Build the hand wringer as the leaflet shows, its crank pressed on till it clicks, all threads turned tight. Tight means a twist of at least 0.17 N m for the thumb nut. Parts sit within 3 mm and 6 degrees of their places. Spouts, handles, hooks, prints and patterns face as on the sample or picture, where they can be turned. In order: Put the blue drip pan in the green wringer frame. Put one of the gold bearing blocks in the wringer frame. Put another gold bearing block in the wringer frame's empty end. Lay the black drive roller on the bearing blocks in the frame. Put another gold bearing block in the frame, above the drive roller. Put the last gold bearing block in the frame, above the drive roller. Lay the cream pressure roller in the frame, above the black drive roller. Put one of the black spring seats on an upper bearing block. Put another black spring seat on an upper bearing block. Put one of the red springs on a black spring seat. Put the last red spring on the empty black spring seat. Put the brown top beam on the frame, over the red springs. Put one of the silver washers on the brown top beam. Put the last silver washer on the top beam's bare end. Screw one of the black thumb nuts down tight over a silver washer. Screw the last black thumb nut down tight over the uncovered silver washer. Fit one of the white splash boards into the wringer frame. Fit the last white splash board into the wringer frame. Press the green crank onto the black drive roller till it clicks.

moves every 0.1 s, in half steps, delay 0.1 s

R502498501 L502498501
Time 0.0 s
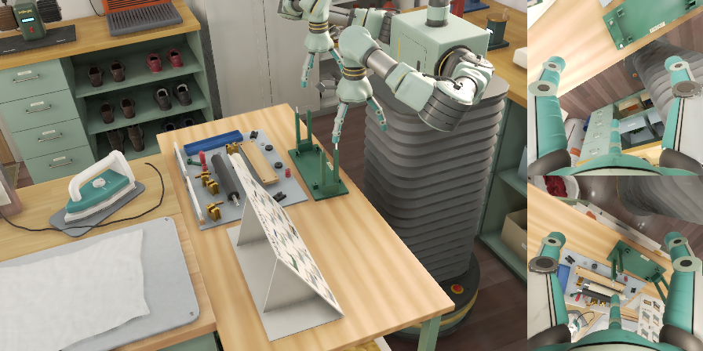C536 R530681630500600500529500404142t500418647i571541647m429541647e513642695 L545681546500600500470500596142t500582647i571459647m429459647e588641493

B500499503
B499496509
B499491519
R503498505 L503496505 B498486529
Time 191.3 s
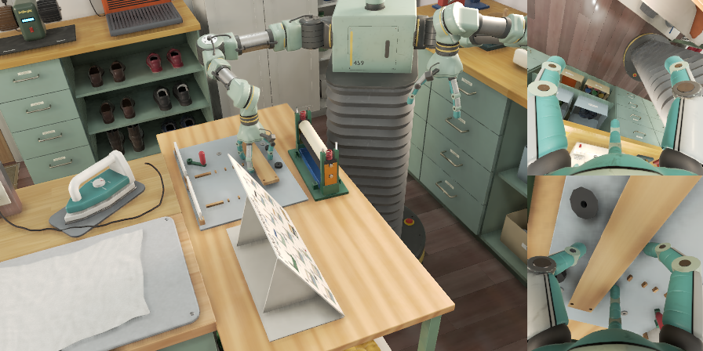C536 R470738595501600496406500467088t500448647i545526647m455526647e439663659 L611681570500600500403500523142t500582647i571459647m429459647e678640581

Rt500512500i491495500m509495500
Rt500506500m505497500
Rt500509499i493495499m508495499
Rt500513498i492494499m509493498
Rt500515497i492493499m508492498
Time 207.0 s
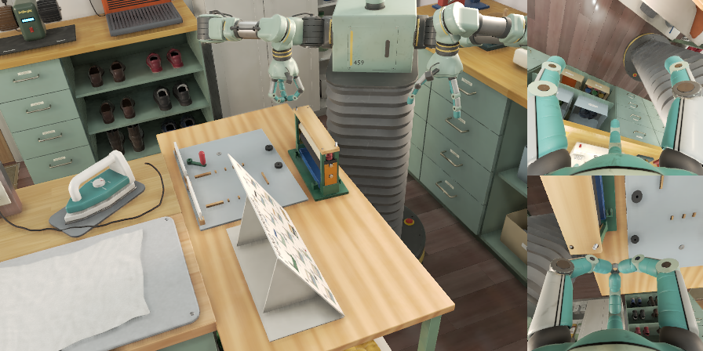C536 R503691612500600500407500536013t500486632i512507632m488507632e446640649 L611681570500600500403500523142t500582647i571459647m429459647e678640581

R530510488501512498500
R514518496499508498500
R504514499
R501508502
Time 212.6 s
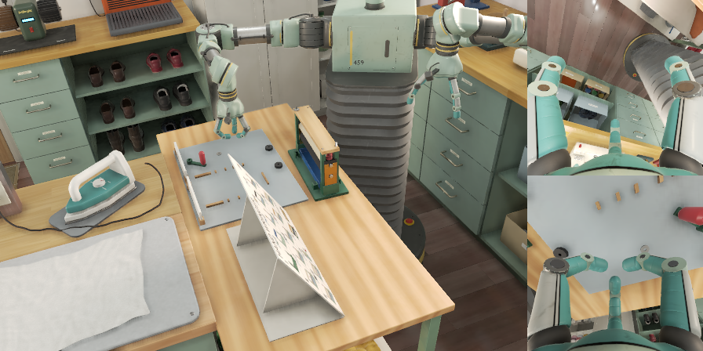C536 R449727614501600501415500553024t500480632i518510632m483510632e436662684 L611681570500600500403500523142t500582647i571459647m429459647e678640581

R446534508499502502500
R461522506499502502500
R476512504
R487506503
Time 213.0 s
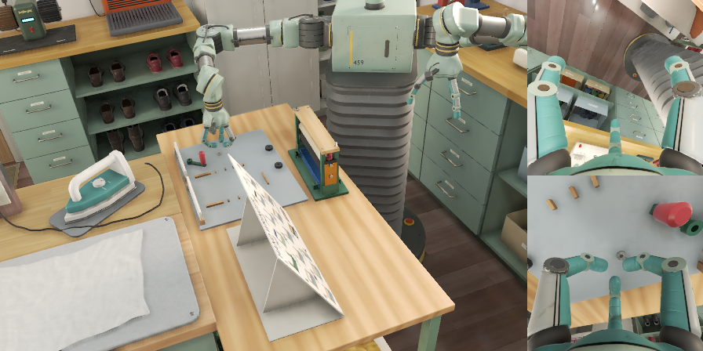C536 R439734615500600501416500554024t500480632i518510632m483510632e436663685 L611681570500600500403500523142t500582647i571459647m429459647e678640581

R496502501
hold
hold
hold
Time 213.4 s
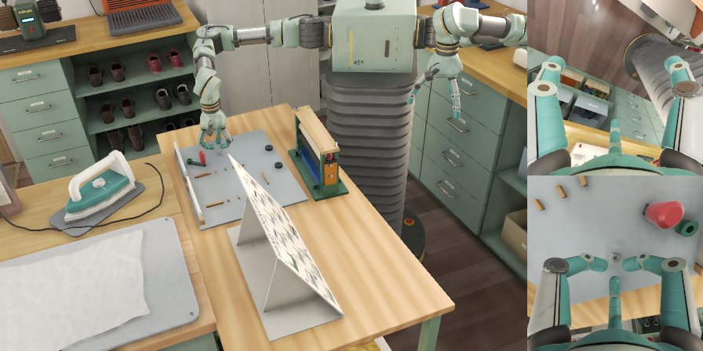C536 R438735615500600500416500554024t500480632i518510632m483510632e436664685 L611681570500600500403500523142t500582647i571459647m429459647e678640581

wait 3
R501512502
R501526502
R501536502
R503534503
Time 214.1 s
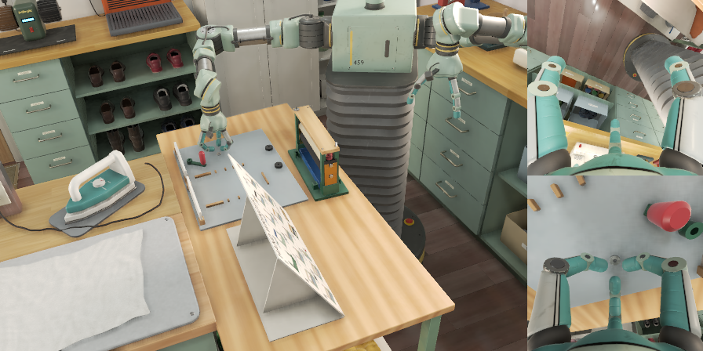C536 R438739615500600500416500554024t500480632i518510632m483510632e436664684 L611681570500600500403500523142t500582647i571459647m429459647e678640581

R503524503498500501500
R503516503
hold
hold
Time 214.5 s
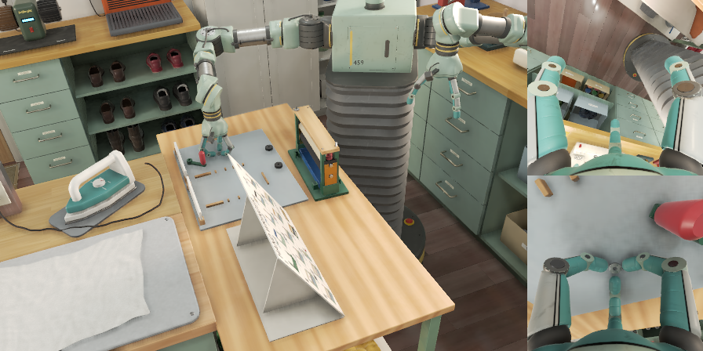C536 R438743615500600500416500554024t500480632i518510632m483510632e436665684 L611681570500600500403500523142t500582647i571459647m429459647e678640581

R502498501
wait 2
Rt500505501i496498501m504498501
hold
Rt500505500i496498500
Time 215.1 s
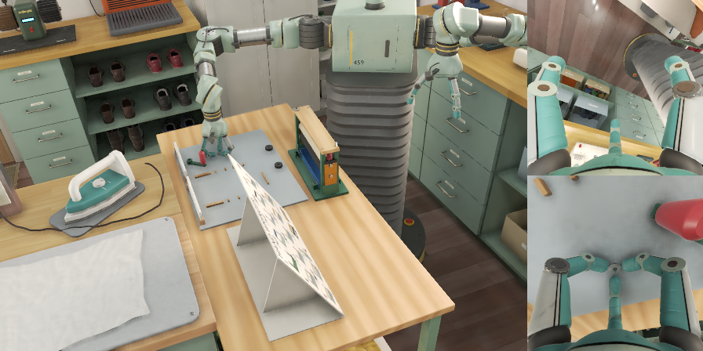C536 R438743615500600499416500555019t500483633i516509633m485509633e436665684 L611681570500600500403500523142t500582647i571459647m429459647e678640581

Rt500504500i495498500m505497500
Rt500504500i495498500m505497500
Rt500504500i495498500
Rt500500499i498499498m502499498
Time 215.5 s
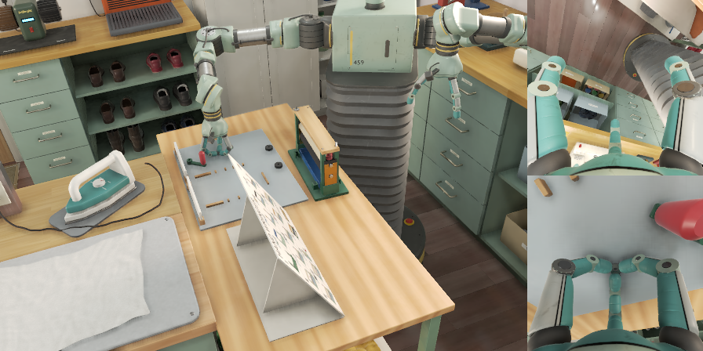C536 R438743615500600499416500555013t500487634i513507634m488507634e436665684 L611681570500600500403500523142t500582647i571459647m429459647e678640581

Rt500502497i495497496m505497496
hold
Rt500503498
Ri496498497
hold
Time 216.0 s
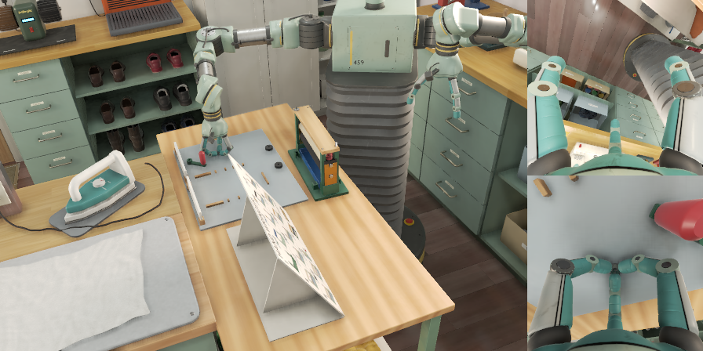C536 R438743615500600499416500554013t500486632i512507633m487507633e436665684 L611681570500600500403500523142t500582647i571459647m429459647e678640581

hold
R501490502
R501476502
R504454499
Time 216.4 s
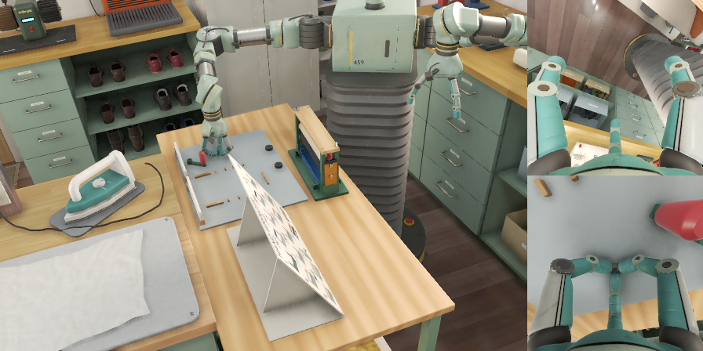C536 R438742615500600500416500554013t500486632i512507632m488507633e436665684 L611681570500600500403500523142t500582647i571459647m429459647e678640581

R512434495
R537422479500502500500e500476477 Le500500500
R565420462
R588426446
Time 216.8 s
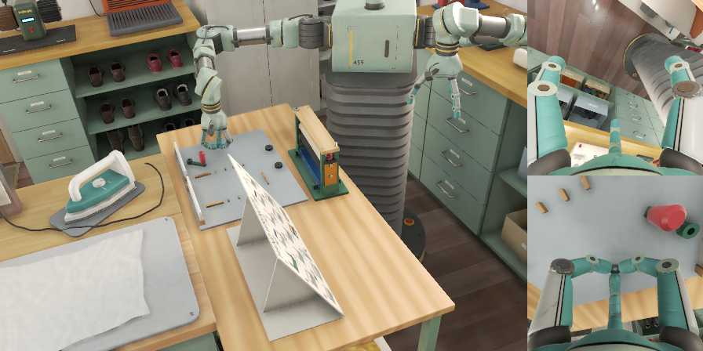C536 R441732613500600499416500555013t500486632i512507632m488507633e436662682 L611681570500600500403500523142t500582647i571459647m429459647e678640581

R598434438
R602442433
R604446434501502498500
R604446434
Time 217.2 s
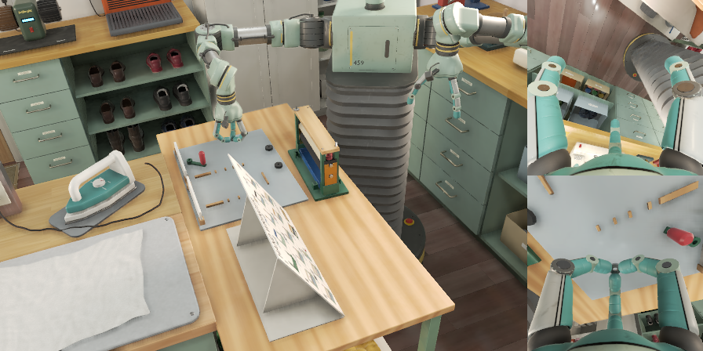C536 R457721602499600500417500555013t500486632i512507632m488507633e438657668 L611681570500600500403500523142t500582647i571459647m429459647e678640581

R604446434500502500500
R606446434500502500500
R606446434
R604448434
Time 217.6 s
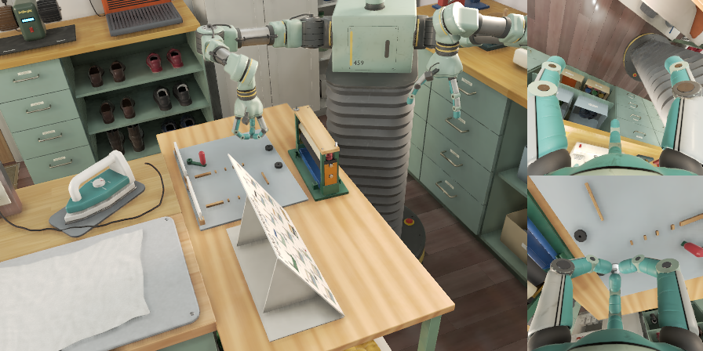C536 R475712590500600500417500556012t500486632i512507632m488507633e443651650 L611681570500600500403500523142t500582647i571459647m429459647e678640581

R604446434
R604448434500502500500
R604446434
R604448434
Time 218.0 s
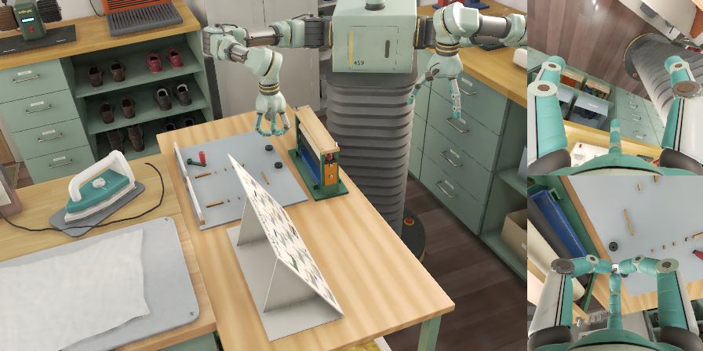C536 R493703578500600500418500557012t500486632i512507632m488507633e453645633 L611681570500600500403500523142t500582647i571459647m429459647e678640581

R603448436498502499500
R603448436
R603448436i497497498
R604450434
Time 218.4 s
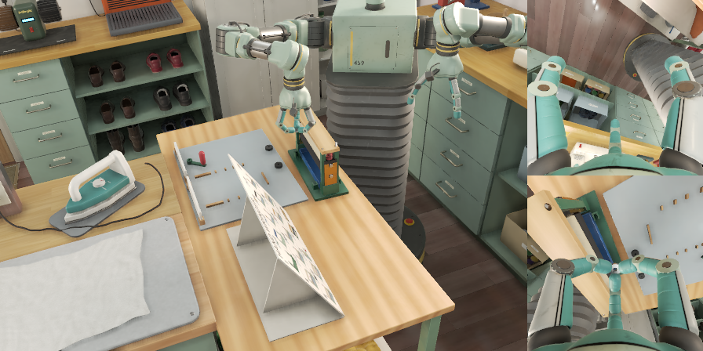C536 R511695567500600500418500558012t500486632i512507632m488507633e467639618 L611681570500600500403500523142t500582647i571459647m429459647e678640581

R602458433500502500500
R592476441
R576496453
R550514470
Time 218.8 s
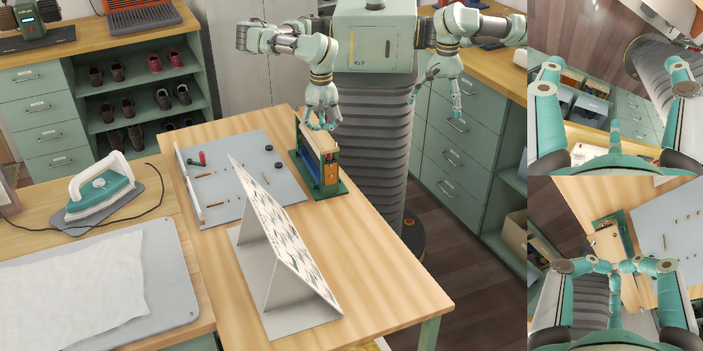C536 R529688555500600500419499558013t500486633i513507633m488507633e484636607 L612681570500600500403500523142t500582647i571459647m429459647e678640581

R528524483
R510522494
R502516499
R499508502498500499500
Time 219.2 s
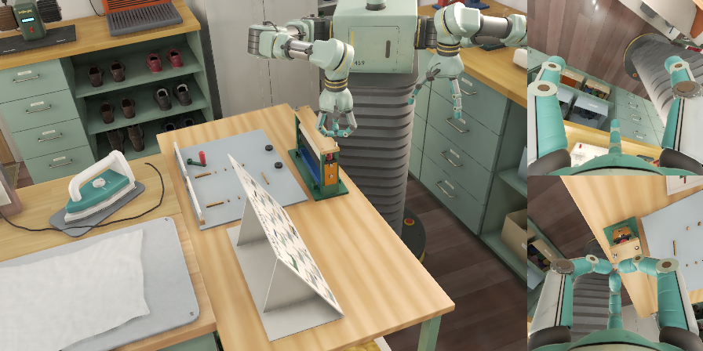C536 R534692551499600500419499559013t500486633i513507633m488507633e487638604 L612681570500600500403500523142t500582647i571459647m429459647e678640581

hold
hold
hold
R499498504
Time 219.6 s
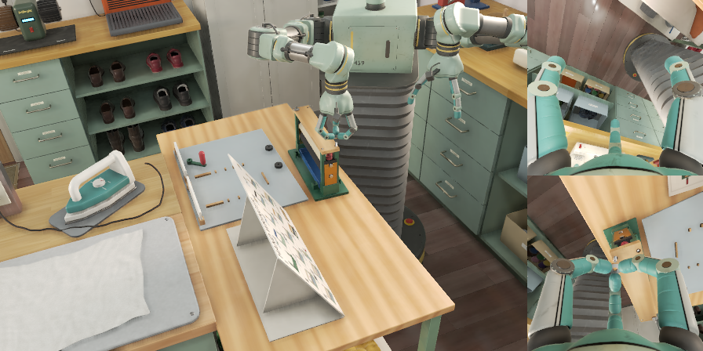C536 R534693551500600500419500559013t500486633i513507633m488507633e487638604 L612681570500600500403500523142t500582647i571459647m429459647e678640581

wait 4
R496498505m504496497
hold
hold
hold
R499504504
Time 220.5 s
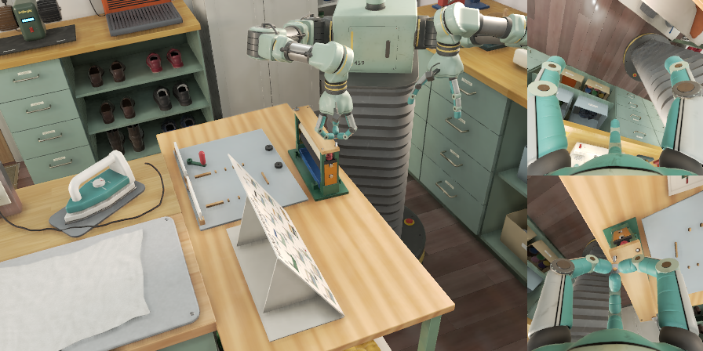C536 R534693552500600500419500558012t500486633i513507632m488507633e486639604 L612681570500600500403500523142t500582647i571459647m429459647e678640581

R499510502501500498500
R498516501
R498516501
R497516503
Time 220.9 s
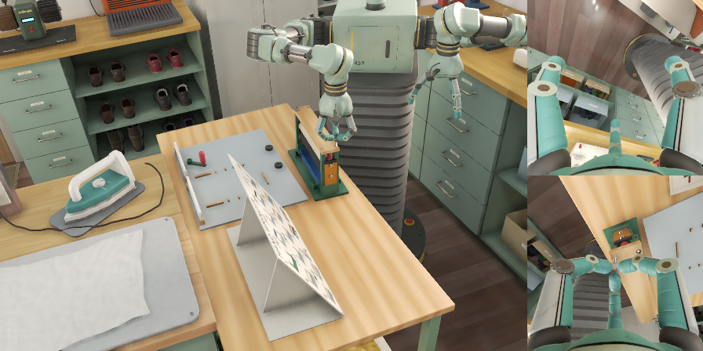C536 R534695551500600500419500559012t500486633i513507632m488507633e486640604 L612681570500600500403500523142t500582647i571459647m429459647e678640581

R499518504
R499518504
R499518504
R499518504
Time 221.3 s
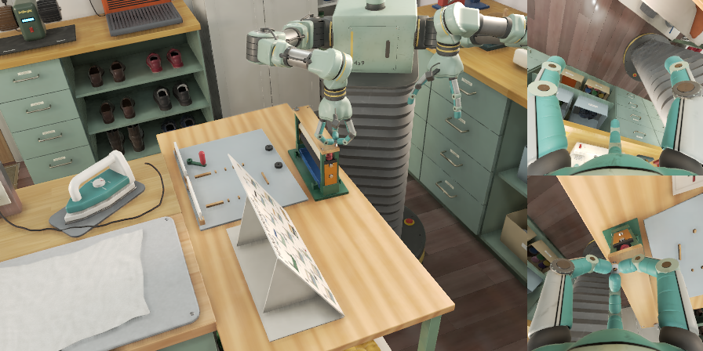C536 R534698551501600500419501559013t500486632i513507632m488507632e485642604 L612681570500600500403500523142t500582647i571459647m429459647e678640581

R499520502
hold
hold
hold
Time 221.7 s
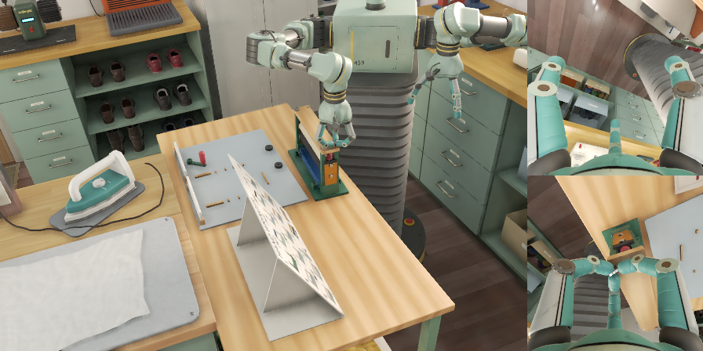C536 R533701552501600500419500559009t500488631i512506631m488505632e485644604 L611681570500600500403500523142t500582647i571459647m429459647e678640581

Ri498499500
hold
Rt500501500i496499498m504499498
Ri498499499m502499499
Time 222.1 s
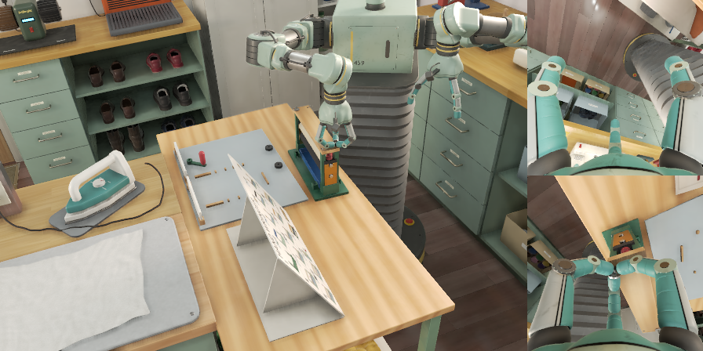C536 R534701552500600500419500558007t500489631i510505631m490504631e485644603 L612681570500600500403500523142t500582647i571459647m429459647e678640581

Ri501500500m501500500
Rt500499500i502501501m499500500
Rt500497500i504502501m497501500
Rt500495500i504503501m496502500
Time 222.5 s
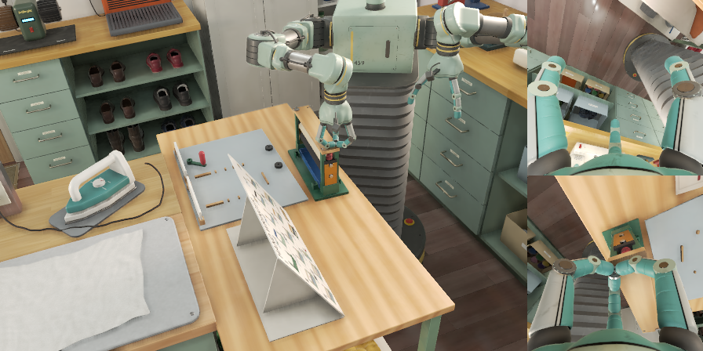C536 R534701551500600500419500558007t500489631i510505631m489505631e485644603 L612681570500600500403500523142t500582647i571459647m429459647e678640581

Rt500495500i505503500m495503500
Rt500495501i505503501m495504501
Rt500496501i504503501
Rt500497501
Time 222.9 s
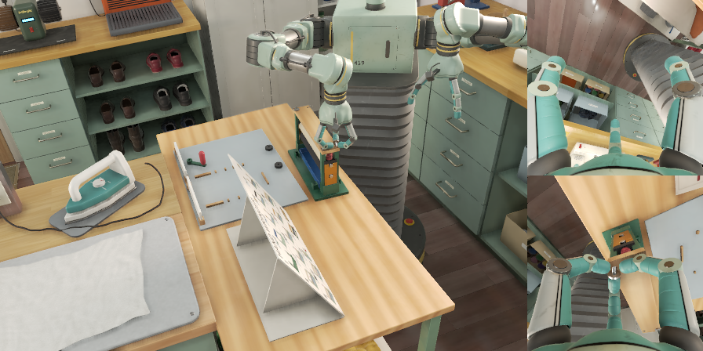C536 R534701551500600500419500558020t500482632i516508632m484508632e485644603 L612681570500600500403500523142t500582647i571459647m429459647e678640581

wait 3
Rm500501500
hold
hold
Rt500501500i499500500
R501496504t500505500i496498500m504498500
hold
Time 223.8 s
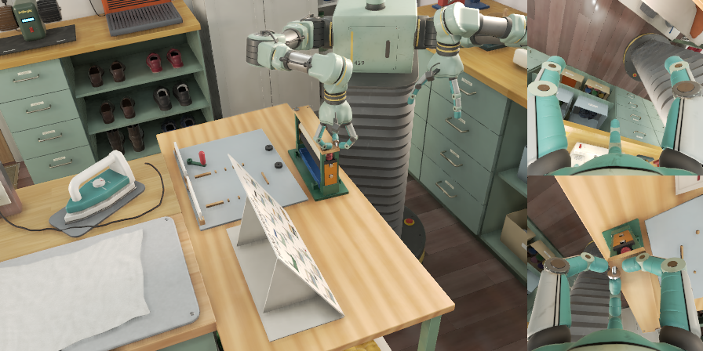C536 R534701551500600500419500559022t500482632i516509632m483510632e485644603 L612681570500600500403500523142t500582647i571459647m429459647e678640581

Rt500504500i496497500m504498500
R501496504t500504500i496497500m504498500
Ri496498500m504498500
Rt500504500i496498500m504497500
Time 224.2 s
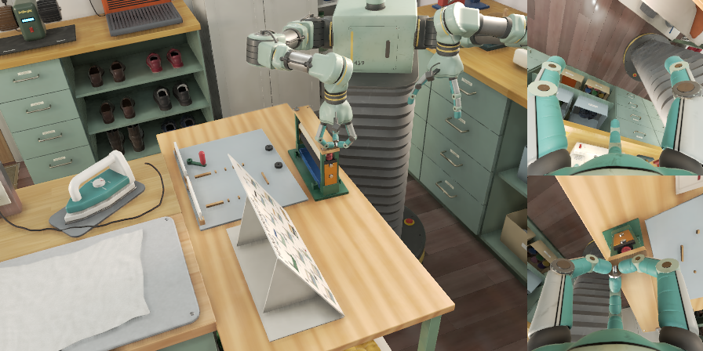C536 R534701552500600500419500559011t500487632i511506633m488507632e485643603 L612681570500600500403500523142t500582647i571459647m429459647e678640581

Rt500504500i496498500m504497500
Rt500504500i496498500m504497500
Rt500499500i499500500m501500500
Rt500501498i497498497m503498497
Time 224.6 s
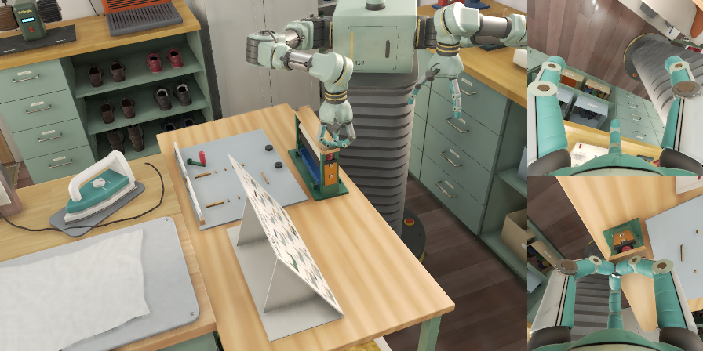C536 R534700552500600500419500558005t500490633i509505633m491505633e485643603 L612681570500600500403500523142t500582647i571459647m429459647e678640581

Rt500502498i496497496m504497496
Rt500503498
R499490502i496498497
R499482502
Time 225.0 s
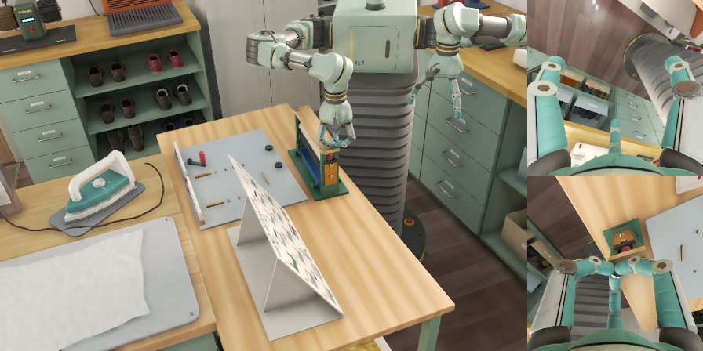C536 R534701552500600500419500558004t500490632i508504632m491505632e485643604 L611681570500600500403500523142t500582647i571459647m429459647e678640581

R499474502
R497470503
R492460506502500501500i498500499m503498498
R478452510504500499500t500501500i499501500
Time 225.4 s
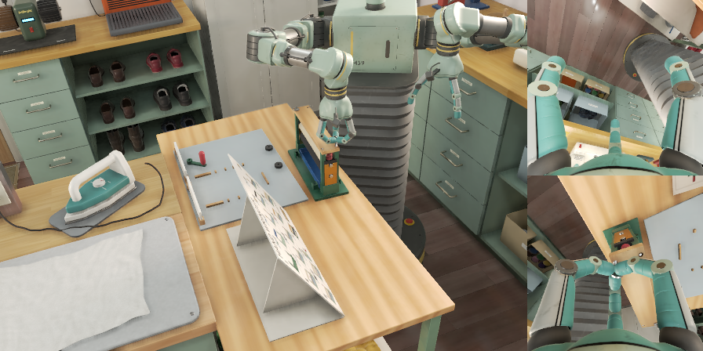C536 R534696552500600500419500558003t500490632i508503631m491505632e486640604 L612681570500600500403500523142t500582647i571459647m429459647e678640581

R446466520507500498500
R415494530509500496500i498501499
R392528538511500497500t500501499
R387550541513500497500
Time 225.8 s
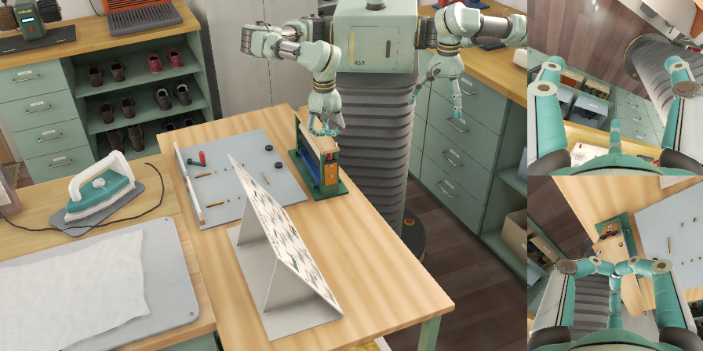C536 R522693556502600505419499558004t500490632i508504632m491505632e478638609 L612681570500600500403500523142t500582647i571459647m429459647e678640581

R389566539513500497500
R397576535513500497500
R408588532511500497500
R419598529511500499500
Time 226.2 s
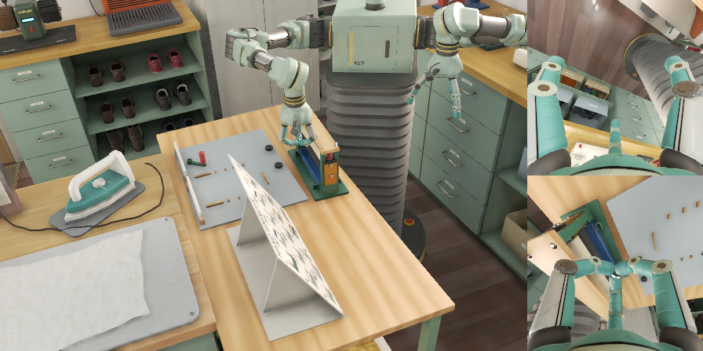C536 R503706562504599513419496558004t500490632i508504632m491505632e467646616 L611681570500600500403500523142t500582647i571459647m429459647e678640581

R437610524511500499500
R451618517513500499500
R472620511513500497500
R486612506511500497500
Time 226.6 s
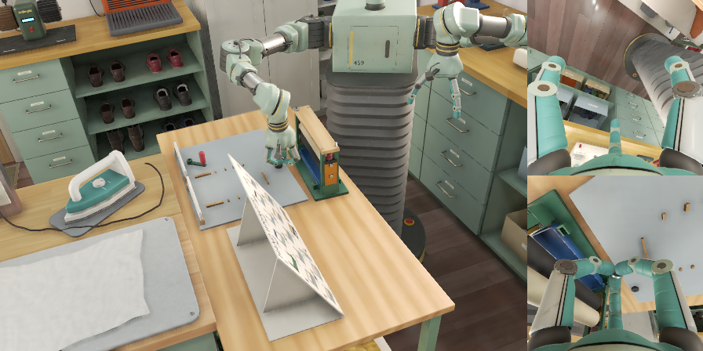C536 R494727565505598520419492558004t500490632i508504632m491505632e463657617 L611681570500600500403500523142t500582647i571459647m429459647e678640581

R497590503507500498500
R499566502
R501538502
R501520504
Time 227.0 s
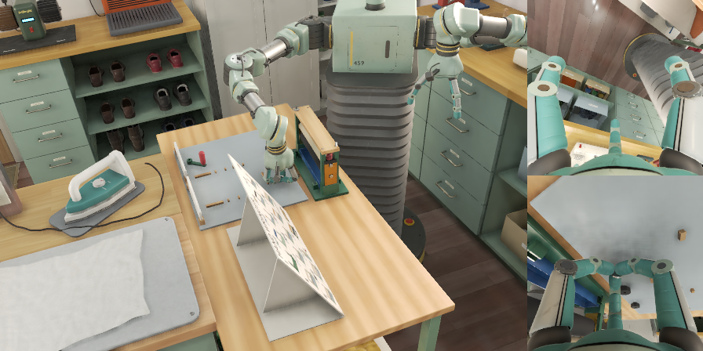C536 R493740565506597524419491557004t500490632i508504632m491505632e465665616 L611681570500600500403500523142t500582647i571459647m429459647e678640581

hold
R499502502
hold
hold
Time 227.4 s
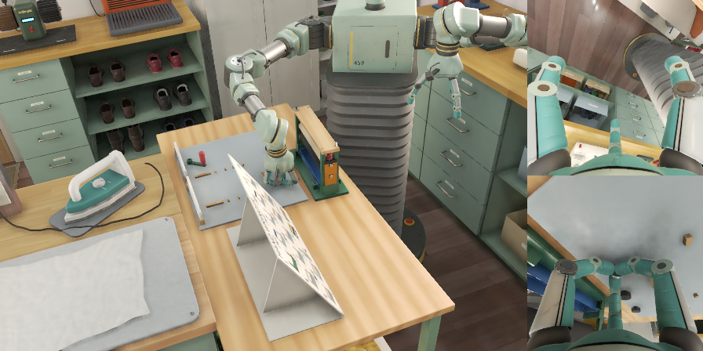C536 R493742565506597523419491557004t500490632i508504632m491505632e465666616 L611681570500600500403500523142t500582647i571459647m429459647e678640581

hold
Ri498501500m503497497
hold
R501496502
R503496503
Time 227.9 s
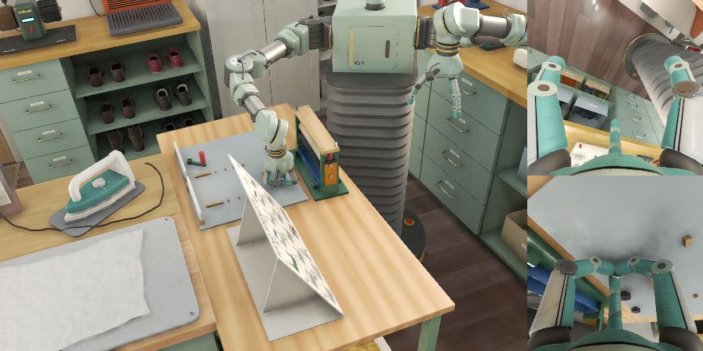C536 R493742565506597523419491557004t500490632i508504632m491505632e465666616 L611681570500600500403500523142t500582647i571459647m429459647e678640581

hold
hold
hold
Ri499500499m503498498
Ri499500500m501499500
